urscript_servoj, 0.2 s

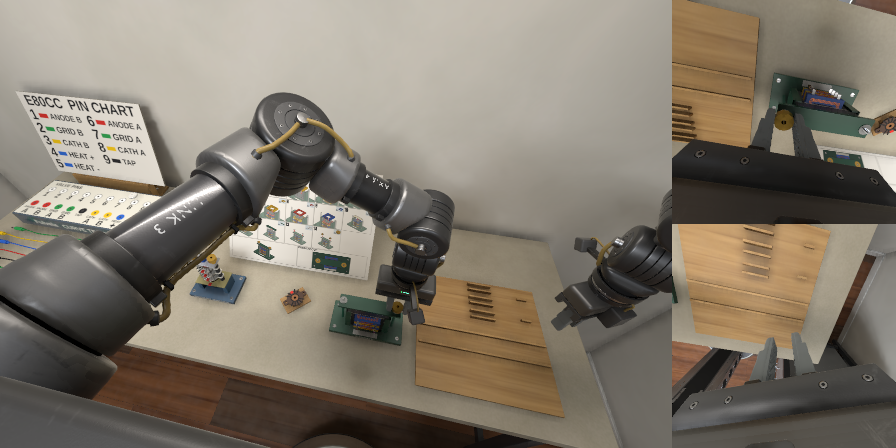R joints 100 53 -117 114 -70 -2 -55, 450 -369 191, 0 0 -100, 41 -91 0, 22. L joints 92 -14 -122 83 -58 6 5, 453 -59 119, 0 0 -100, 4 100 0, 25. Torso joints 843. Base. Camera 127 16 737, 65 13 -74, 20 -98 0
servoj([1.7384, 0.9235, -2.0360, 1.9962, -1.2301, -0.0410, -0.9556]) # right
rq_move(204) # right
servoj([1.6002, -0.2434, -2.1233, 1.4434, -1.0181, 0.1008, 0.0957]) # left
rq_move(197) # left
set_torso([0.843])
set_base([0.000, 0.000, 0.0000])

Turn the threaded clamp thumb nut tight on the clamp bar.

servoj([1.7241, 0.9228, -2.0308, 1.9890, -1.2271, -0.0485, -0.9610]) # right
servoj([1.6023, -0.2535, -2.1493, 1.4353, -0.9946, 0.1090, -0.4931]) # left
rq_move(232) # left
set_torso([0.847])
